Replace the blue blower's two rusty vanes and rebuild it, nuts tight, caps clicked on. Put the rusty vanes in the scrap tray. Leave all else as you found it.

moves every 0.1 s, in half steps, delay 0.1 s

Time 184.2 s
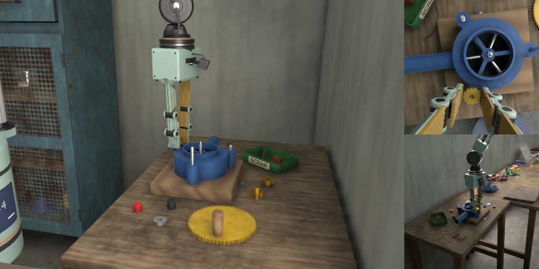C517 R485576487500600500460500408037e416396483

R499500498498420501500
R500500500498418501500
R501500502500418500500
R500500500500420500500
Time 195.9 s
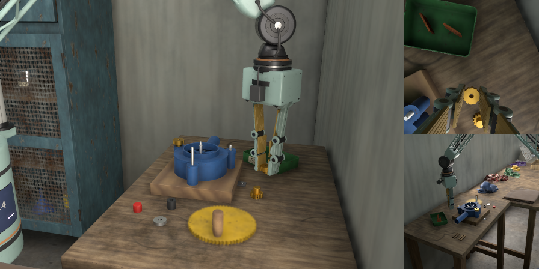C517 R542586467501600500572500430028e452424472

R478466511500422500500
R477470512500422500500
R475470514501424502500
R473470515501424502500
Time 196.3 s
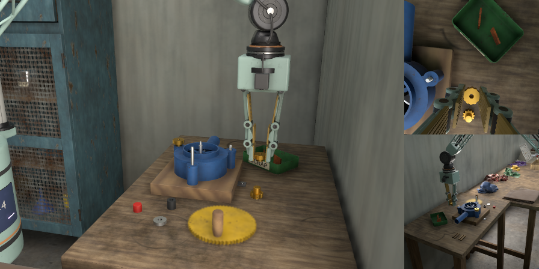C517 R537578469501600500598499482028e446418473

R471476516501424502500
R470476516501422502500
R468480517499422503500
R468482517499424503500
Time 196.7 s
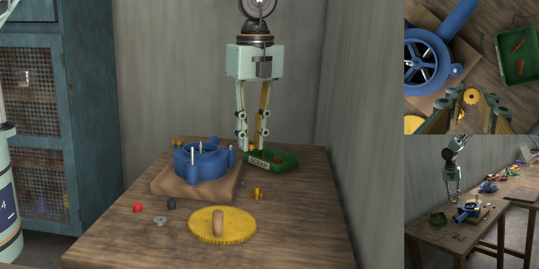C517 R531573473501600500592499539028e440413475

R466484517501424502500
R466490517501424502500
R466494519501424502500
R473506515501432502500
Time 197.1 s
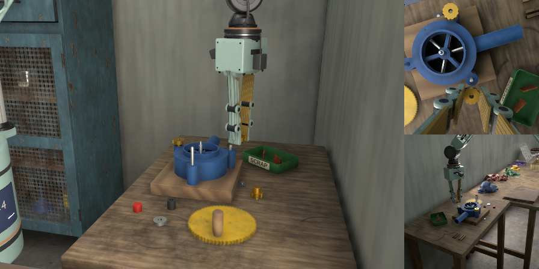C517 R524569476501600500555500583028e434408477

R482512510501446502500
R491512505501470502500
R498504501
hold
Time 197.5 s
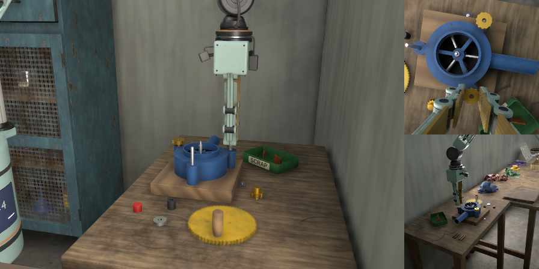C517 R520571479500600499519500598028e433407479

R500498500502500499500
hold
hold
R500504500
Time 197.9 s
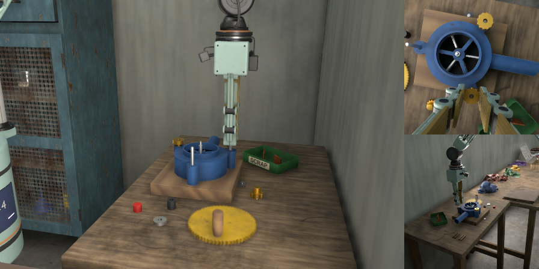C517 R520571479500600500518500598028e433407478

R500508500
R500510500
R500512500
R500514500
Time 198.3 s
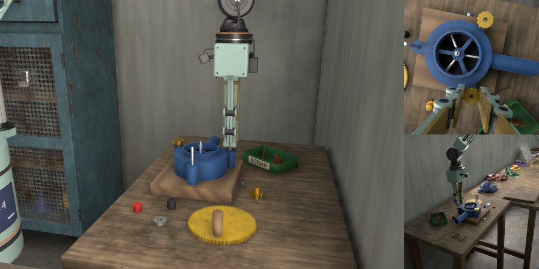C517 R520573479500600500518500598028e434407478

R500516500
R500510500
hold
hold
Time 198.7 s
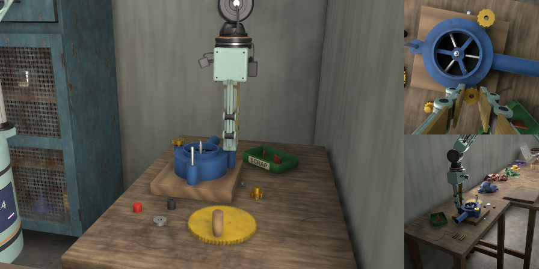C517 R520575479500600500518500598028e435408478

R500504500500526500500
R500504500500554500500
R500504500500572500500
R500504500500580500500
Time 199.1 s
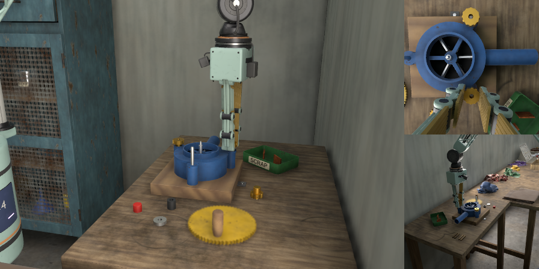C517 R520575479500600500543500590028e435408478

R500504500500582500500
R500504500500582500500
R500504500500582500500
R499504498500584500500
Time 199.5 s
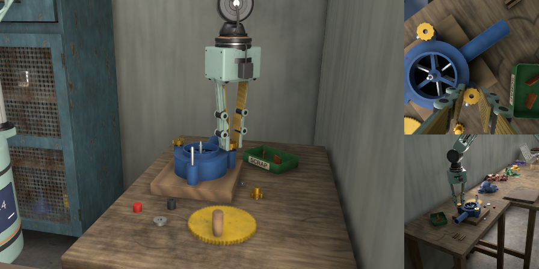C517 R520575479501600500587499549028e435408478

R499504498501584502500
R499504498501582502500
R499504498500582500500
R499504498498582501500
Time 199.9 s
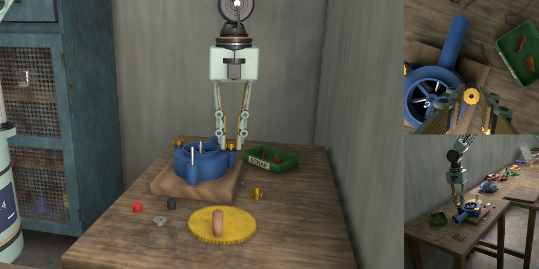C517 R520575479500600500599500489028e435408478

R499504498500584500500
R497504499500584500500
R497504499500582500500
R497504499499582503500
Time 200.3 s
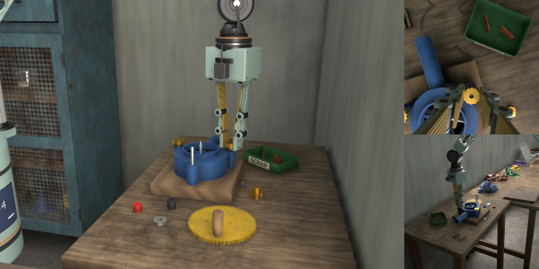C517 R520575479501600500575500433028e435408478

R497504499501584502500
R497504499500584500500
R497504499500582500500
R497504499501582502500
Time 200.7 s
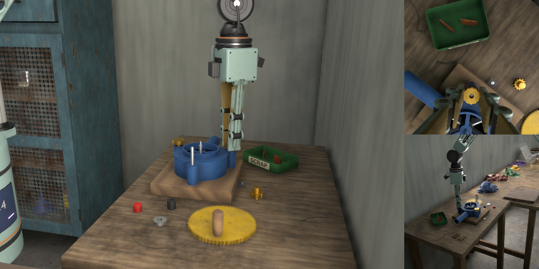C517 R520575479501600500522500402028e435408478

R497504499501584502500
R498504501500584500500
R498504501500582500500
R498504501501582502500
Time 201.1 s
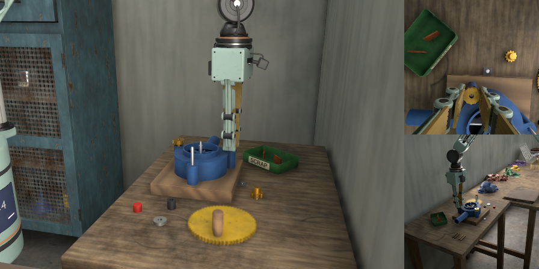C517 R520575479501600500461500408028e435408478

R498504501501582502500
R498504501500584500500
R498504501500584500500
R498504501500582500500
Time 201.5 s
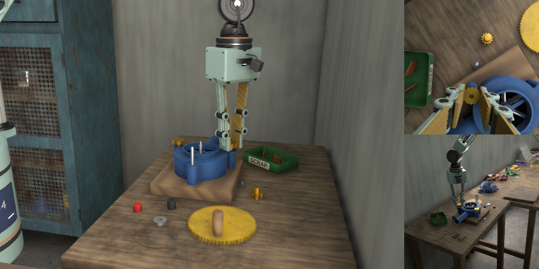C517 R520575479500600500415500448028e435408478

R498504501500582500500
R499502503500584500500
R499502503502584499500
R499502503502582499500
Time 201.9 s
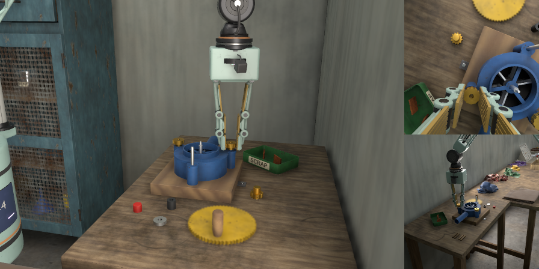C517 R520575479500600499400500507028e435408478

R498502501500582500500
R499502503500582500500
R501502502500582500500
R501502502502584499500
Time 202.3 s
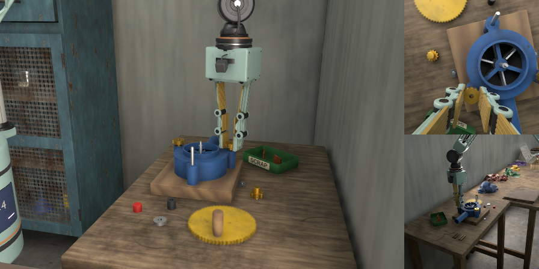C517 R520575479500600500422500563028e435409478

R501502502502582499500
R500502500500574500500
R501502502500562500510
R501502502500538500508
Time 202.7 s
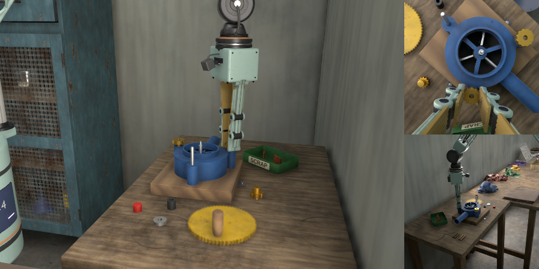C517 R520575479500600500469500595028e435409478

hold
R500502500
hold
hold
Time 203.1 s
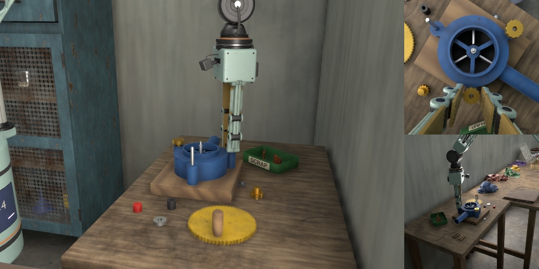C517 R520576479500600500480500598037e435409478

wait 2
R500500500500474500500
R500500500500446500500
R500500500500428500500
R500500500500422500500
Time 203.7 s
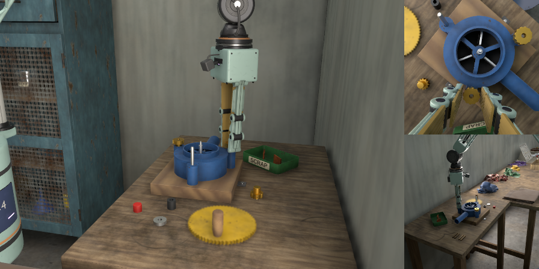C517 R520576479500600500461500592037e435409478

R500500500500418500500
R500500500500418500500
R500500500500418500500
R500500500500418500500
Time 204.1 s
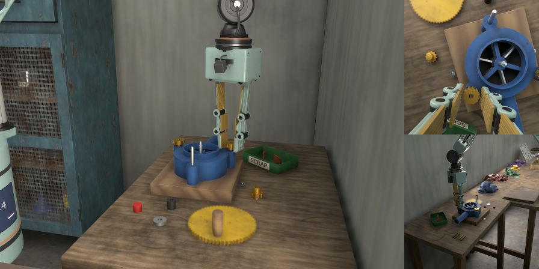C517 R520576479500600500415500553037e435409478

R500500500500418500500
R500500500500418500500
R500500500501418502500
R500500500501418502500
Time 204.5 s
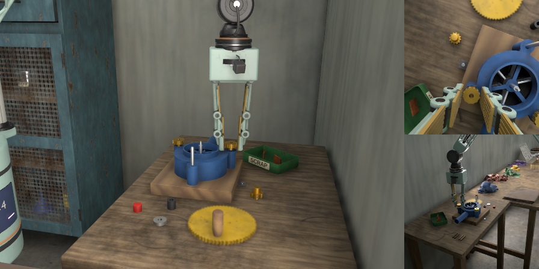C517 R520576479500600500400500494037e435408478

R502500499500418500500
R500500500500418500500
R500500500500418500500
R500500500500418500500
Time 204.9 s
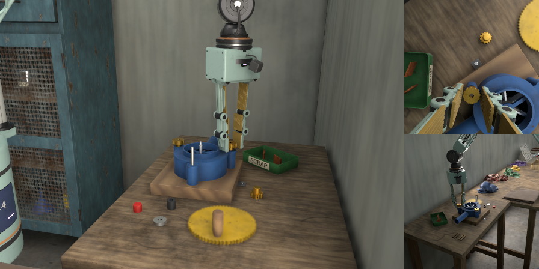C517 R520575479500600500423500437037e435409478

R500500500500418500500
R500500500500418500500
R500500500500418500500
R500500500500418500500
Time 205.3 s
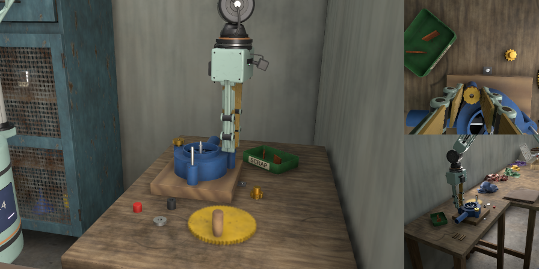C517 R520576479500600500474500403037e435409478

R500500500500420500500
R500500500500418500500
R500500500500418500500
R500502500500418500500
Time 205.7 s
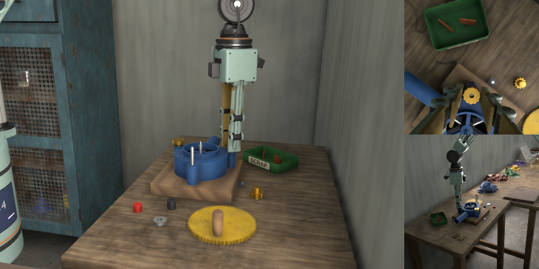C517 R520575479500600500535500406037e435409478

R500500500500418500500
R500500500500418500500
R500500500500418500500
R502500499500418500500
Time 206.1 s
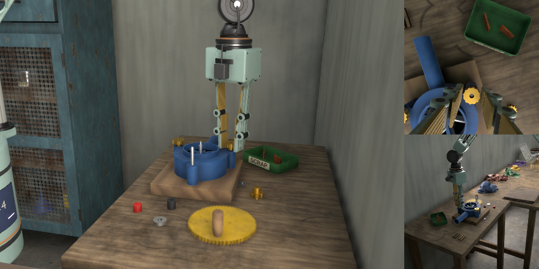C517 R520576479500600500583500445037e435409478

R500500500500418500500
R500500500500422500500
R500500500500430500500
R500500500500450500464
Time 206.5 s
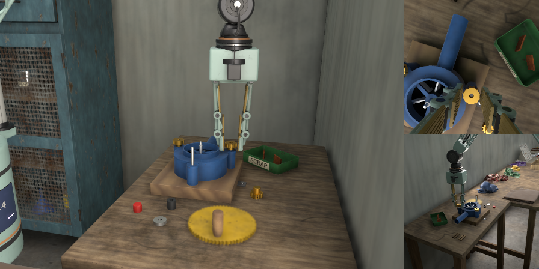C517 R520576479500600500600500503037e435409478

R500500500500478500500
hold
hold
hold
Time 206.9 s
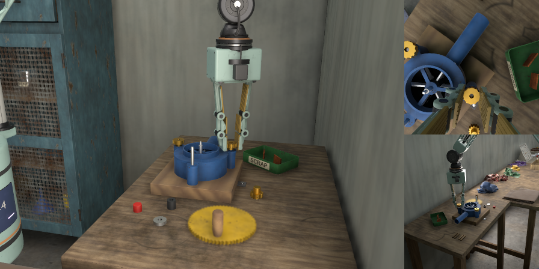C517 R520576479500600500597500526029e435409478

hold
R500500500500514500500
R500500500500540500500
R500500500500562500500
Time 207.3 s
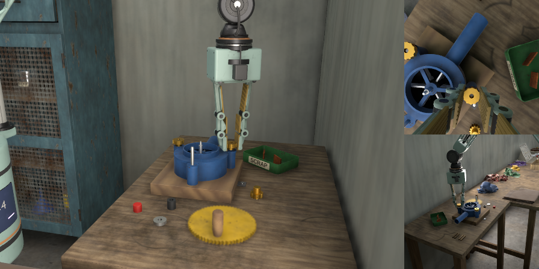C517 R520576479500600500598500521028e435409478

R500500500500574500500
R500500500500580500500
R500500500500582500500
R500500500500582500500
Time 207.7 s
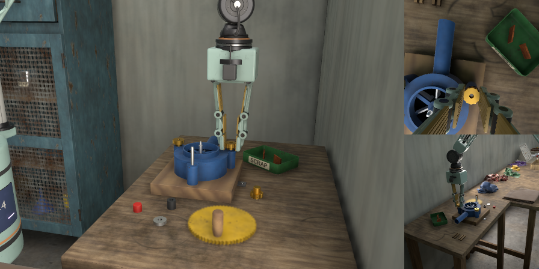C517 R520576479500600500595500469028e435409478

R500500500500582500500
R500500500500582500500
R500500500500582500500
R500500500500582500500
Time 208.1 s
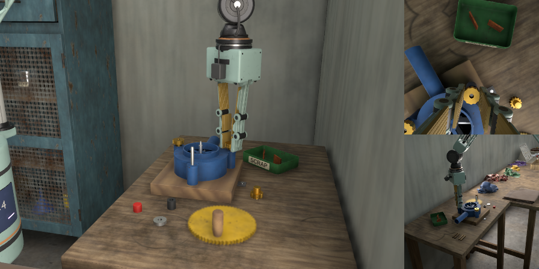C517 R520576479500600500559500419028e435409478

R500500500500582500500
R500500500500582500500
R500500500500582500500
R500500500500582500500
